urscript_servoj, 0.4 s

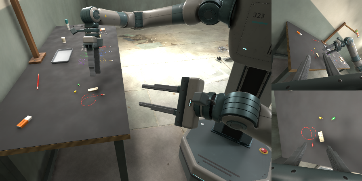R joints -15 74 32 101 -91 90 -119, 475 -621 96, 31 22 -92, -78 -50 -38, 72. L joints 54 8 -53 98 -100 47 28, 585 -245 193, 5 -97 -23, -60 -22 77, 44. Torso joints 589. Camera 944 13 544, -62 -51 -60, -61 79 -4
servoj([-0.2554, 1.2842, 0.5580, 1.7592, -1.5894, 1.5676, -2.0792]) # right
rq_move(111) # right
servoj([0.9374, 0.1481, -0.9234, 1.7073, -1.7462, 0.8175, 0.4973]) # left
rq_move(167) # left
set_torso([0.589])

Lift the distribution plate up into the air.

servoj([-0.2537, 1.4908, 0.2797, 1.8142, -1.6662, 1.4303, -2.1860]) # right
rq_move(125) # right
servoj([0.9266, 0.0262, -0.9647, 1.5806, -1.7852, 0.7986, 0.5903]) # left
rq_move(187) # left
